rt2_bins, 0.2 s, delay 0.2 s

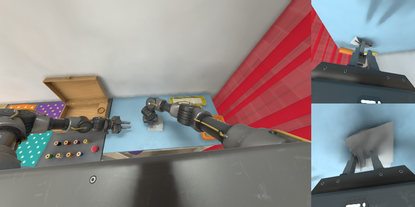R 457 -5 22, 5 -9 -99, -2 -100 9, 41. L 420 168 104, 15 -76 -63, 98 19 0, 24. Base. Head -5 57. Camera 120 -5 838, 54 -5 -84, -9 -100 0

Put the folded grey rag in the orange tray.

0 126 128 128 131 128 130 129 128 128 128 128 128 128 200 128 128 128 128 128
